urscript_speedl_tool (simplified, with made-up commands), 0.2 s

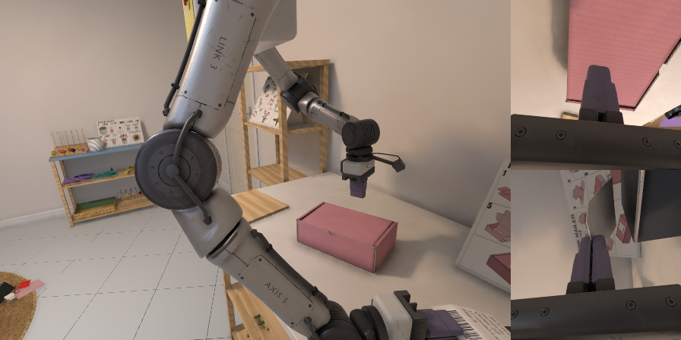R 261 369 317, 100 1 5, -1 100 0, 0. L 275 330 733, 2 100 2, -69 3 -72, 0. Base. Camera 1293, -2 31 95, 100 7 0

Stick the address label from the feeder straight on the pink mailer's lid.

right: speedl(in_tool([-0.212, -0.028, -0.014, -0.02, -0.49, -0.01]), a=5)
right: rq_move(255)
left: speedl(in_tool([0.000, 0.000, 0.000, 0.00, 0.00, 0.00]), a=5)
left: rq_move(255)
set_base([0.000, 0.000, 0.00])
